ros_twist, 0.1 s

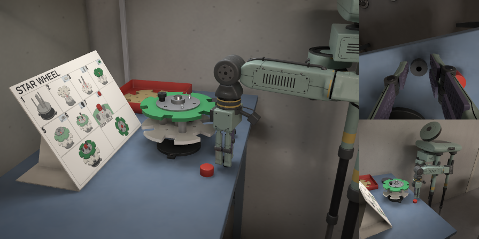R 490 321 893, 0 1 -100, 21 98 1, 35. Base. Camera 356 1204 1380, 27 -88 -39, -96 -29 -1

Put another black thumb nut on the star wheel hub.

twist: {linear: {x: 0.000, y: 0.000, z: 0.000}, angular: {x: 0.00, y: 0.00, z: 0.00}}
gripper: {position: 0.019}
cmd_vel: {linear: {x: 0.000, y: 0.000}, angular: {z: 0.00}}
